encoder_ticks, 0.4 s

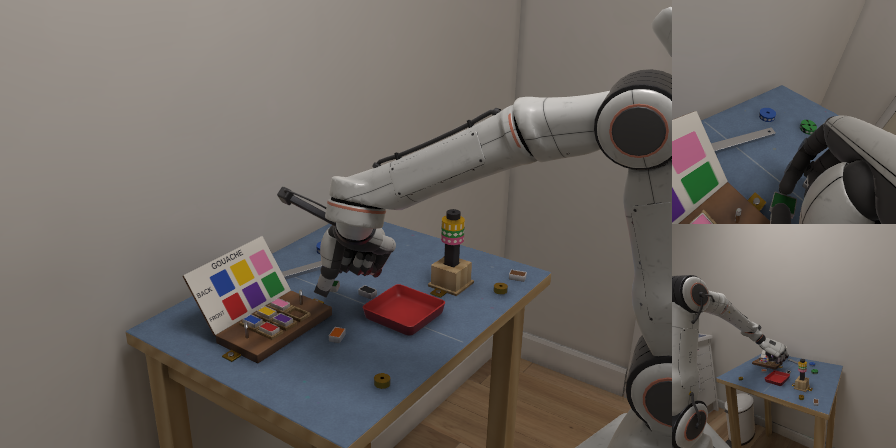R joints -25 8 112 -66 58 107, 641 134 52, 31 16 -94, 50 -87 2, 5, tips 24 46 156, 27 81 157, 9 64 90, -15 61 80, -31 59 73. Torso joints 340. Camera -341 874 739, 72 -56 -42, -62 -78 -3
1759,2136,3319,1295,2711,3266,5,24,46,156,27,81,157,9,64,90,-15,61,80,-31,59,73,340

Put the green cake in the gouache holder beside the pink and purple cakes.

1664,2260,3161,1265,2971,3338,0,25,54,152,28,74,153,9,64,90,-15,62,79,-31,59,73,340
